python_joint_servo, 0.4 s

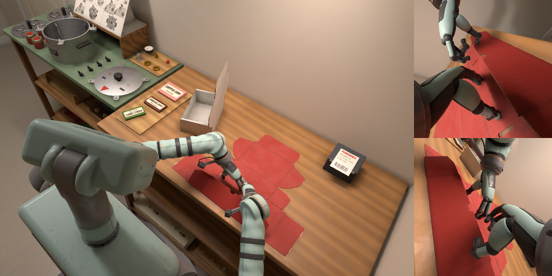R joints 21 14 -24 105 43 -79 20, 476 -66 47, 17 6 -98, 79 59 18, 25, tips 13 13 90, 13 66 91, 5 37 62. L joints 48 19 -40 67 90 -75 -35, 518 23 14, 11 0 -99, -5 100 -1, 73, tips 12 4 104, 16 -83 105, 3 -81 105. Torso joints 325. Base. Camera -64 -301 1005, 52 42 -75, 65 -76 4
right.servo_j([0.365, 0.242, -0.414, 1.837, 0.748, -1.382, 0.355])
right.gripper.move(0.025)
right.move_thumb(0.013, 0.013, 0.090)
right.move_index(0.013, 0.066, 0.091)
right.move_middle(0.005, 0.037, 0.062)
left.servo_j([0.846, 0.332, -0.693, 1.164, 1.572, -1.311, -0.614])
left.gripper.move(0.073)
left.move_thumb(0.012, 0.004, 0.104)
left.move_index(0.016, -0.083, 0.105)
left.move_middle(0.003, -0.081, 0.105)
torso.move(0.325)
base.move(0.000, 0.000, 0.000)

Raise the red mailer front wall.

right.servo_j([0.365, 0.243, -0.416, 1.825, 0.744, -1.365, 0.345])
right.move_thumb(0.015, 0.013, 0.090)
left.servo_j([0.847, 0.332, -0.692, 1.161, 1.572, -1.311, -0.617])
left.gripper.move(0.071)
left.move_thumb(0.013, 0.002, 0.105)
left.move_index(0.018, -0.081, 0.106)
left.move_middle(0.004, -0.082, 0.105)
